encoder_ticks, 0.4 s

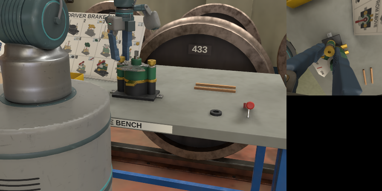R joints 20 27 116 1 37 118, 484 -160 990, 1 1 -100, 66 -75 0, 28. Torso joints 247. Camera -670 -273 1251, 94 3 -33, 4 -100 1
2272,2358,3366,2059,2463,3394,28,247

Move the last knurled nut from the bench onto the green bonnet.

2279,2348,3386,2053,2451,3872,38,247
